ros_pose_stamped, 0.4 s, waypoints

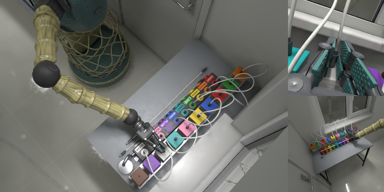R 1020 -362 185, 100 -5 0, -5 -100 0, 14. Base. Camera 1115 -548 1630, -23 22 -95, 74 67 -2
pose: {position: {x: 1.0198, y: -0.3619, z: 0.1850}, orientation: {x: 0.707, y: -0.017, z: 0.707, w: 0.020}}
gripper: {position: 0.0139}
base: {forward: 0.0000, left: 0.0000, turn_left: 0.000}

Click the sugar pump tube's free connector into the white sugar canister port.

pose: {position: {x: 1.0191, y: -0.3624, z: 0.1864}, orientation: {x: 0.704, y: -0.017, z: 0.710, w: 0.020}}
gripper: {position: 0.0289}
